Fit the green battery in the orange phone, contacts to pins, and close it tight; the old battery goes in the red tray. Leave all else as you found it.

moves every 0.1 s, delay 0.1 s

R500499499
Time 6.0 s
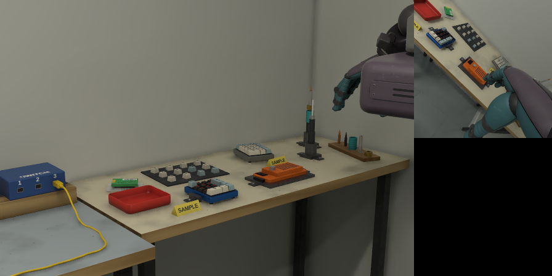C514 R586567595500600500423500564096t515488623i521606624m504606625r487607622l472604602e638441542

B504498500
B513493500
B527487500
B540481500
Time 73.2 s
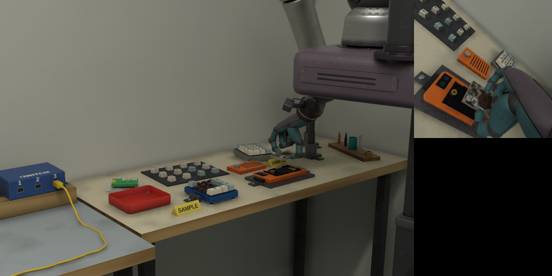C514 R550609640500600500438500579024t517520608i516574608m506545563r490543556l478542551e540476611

R493499495500502501500
R484498490500505501500
R469498481500508500500
R457497474500511500500e459494474
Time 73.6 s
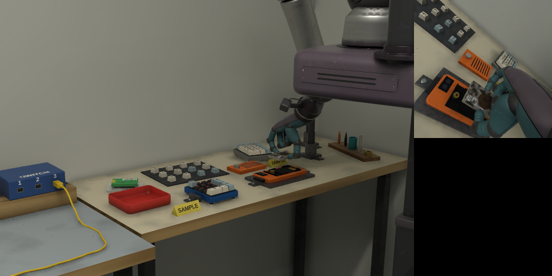C514 R547609638500600500441500580024t517520608i516574608m506545563r490543556l478542551e539476611

R448497468500513500500
R443497465500515500500
R441498463501516500500
R440498463501518500500
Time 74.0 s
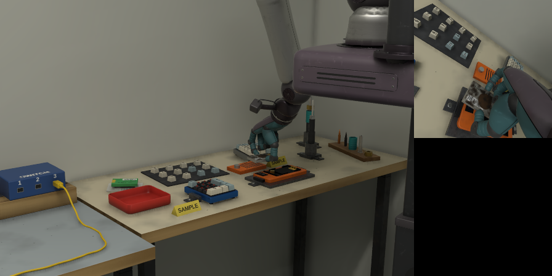C514 R531609629500600500453500588024t517520608i516574608m506545563r490543556l478542551e525473602

R440499463500519500500
R440499463500519500500
R440499463500519500500
R441499463500519500500e454503408
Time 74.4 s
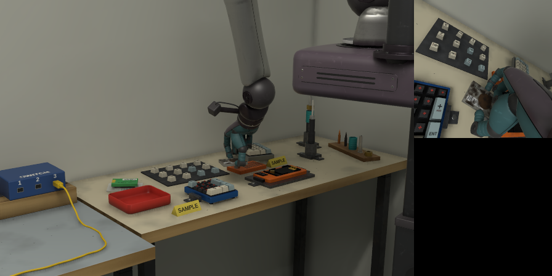C514 R512608618500600500471500596024t517520608i516574608m506545563r490543556l478542551e508472583

R444499465500518500500e460509402
R448500467500517500500e466518393
R456501471500515500500
R464502477500512501500e484547381
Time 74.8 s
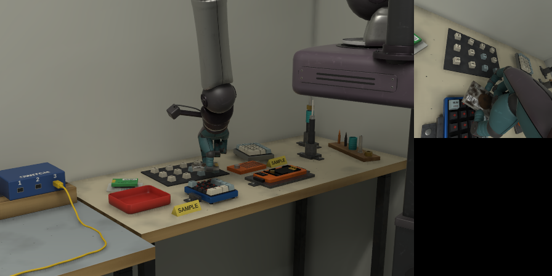C514 R494609607501600500491500600024t517520608i516574608m506545563r490543556l478542551e495474554

R470502482500509501500e498574369
R471499485500507502500
R473497485500506502500e522582400
R474497485501507501500e525566429
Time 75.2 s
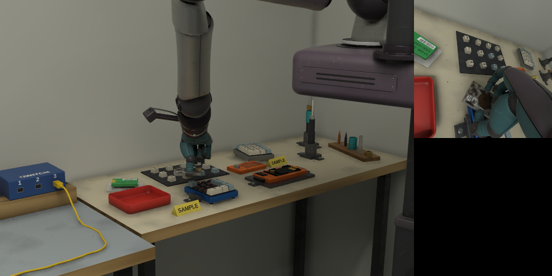C514 R483610600500600500502500600024t517520608i516574608m506545563r490543556l478542551e493498509

R467500480500509500500e526559448
R456502474500511500500e525552463
R449505469500513500500
R448507468501514500500
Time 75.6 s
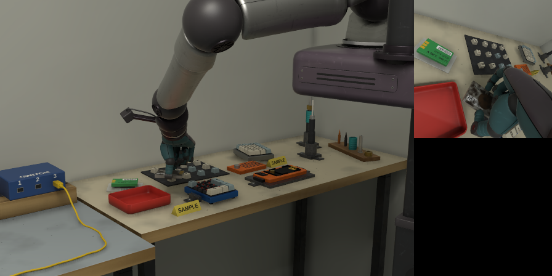C514 R473610594500600500511500599024t517520608i516574608m506545563r490543556l478542551e499512497

R456507472501513500500e506524500
R467506479500510500500e499509506
R480503487500506500500e497501506
hold
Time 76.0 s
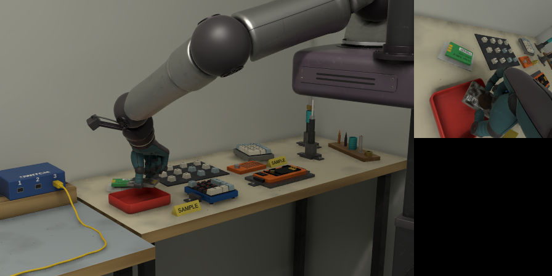C514 R458612585500600500525500597024t517520608i516574608m506545563r490543556l478542551e502521495

hold
hold
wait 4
R501499501500501501500t500523490r500501500
hold
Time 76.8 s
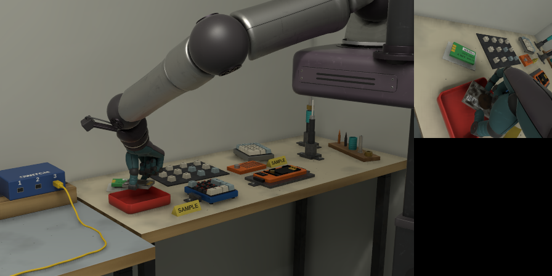C514 R457613585500600500525499597024t517520608i516574608m506545563r490543556l478542551e502521495

hold
R502499501500500500500
hold
hold
hold
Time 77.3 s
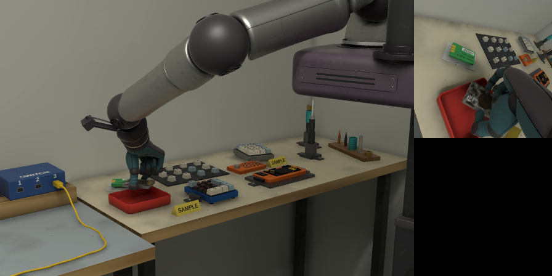C514 R457613585500600500526500597024t516520608i516574608m506545563r490543556l478542551e502521495

R501499500e497494502
Re494488505
Re492484507
R502505500
R503513499
